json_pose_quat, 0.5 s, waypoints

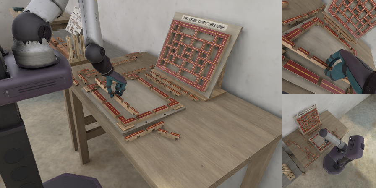R 345 -3 873, -13 0 -99, 99 -1 -13, 9, tips 15 34 124, 24 58 126, 7 58 125, -10 43 56, -22 42 51. Base. Camera -53 -769 1377, 50 70 -50, 82 -57 3
{"arm": {"position": [0.345, -0.003, 0.873], "rotation": [0.048, -0.708, -0.703, 0.047], "gripper": 0.009, "thumb": [0.015, 0.034, 0.124], "index": [0.024, 0.058, 0.126], "middle": [0.007, 0.058, 0.125], "ring": [-0.010, 0.043, 0.056], "little": [-0.022, 0.042, 0.051]}, "base": [0.000, 0.000, 0.000]}

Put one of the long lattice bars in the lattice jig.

{"arm": {"position": [0.345, -0.003, 0.855], "gripper": 0.000, "thumb": [0.016, 0.045, 0.120], "index": [0.022, 0.052, 0.124], "middle": [0.006, 0.053, 0.123]}}
